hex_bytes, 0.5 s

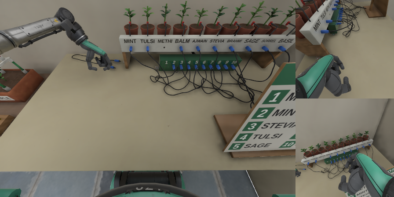R 289 -17 194, -62 76 21, 52 20 83, 14, tips 17 26 106, 17 68 108, 6 43 74, -10 41 66, -22 39 60. L -236 339 402, -7 87 -49, -89 -27 -36, 14, tips 17 -26 106, 17 -68 107, 6 -43 74, -10 -40 66, -22 -39 60. Base. Head 0 43. Camera 409, 0 82 57, 100 0 0

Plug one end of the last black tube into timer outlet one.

800800800800800800D9A80080080080080080080080080080080080080080080068377D798ADF9AA4EDDA0800800800800800800800800800800800800800800800800800800800800
